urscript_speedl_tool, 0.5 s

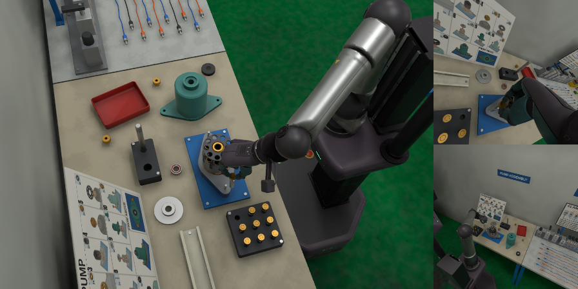R 86 990 463, 0 100 0, -96 0 27, 5, tips 15 33 124, 16 61 125, 7 44 63, -10 41 57, -22 41 51. Base. Camera 2022, 4 87 49, 100 -4 0

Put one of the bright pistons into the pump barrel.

speedl(in_tool([-0.168, 0.119, -0.078, 0.00, 0.00, 0.08]), a=5)
rq_move(255)
set_thumb([0.000, 0.000, 0.000])
set_index([0.000, 0.000, 0.000])
set_middle([0.000, 0.001, -0.002])
set_ring([-0.002, 0.002, -0.002])
set_little([-0.001, 0.002, 0.000])
set_base([0.000, 0.000, 0.000])
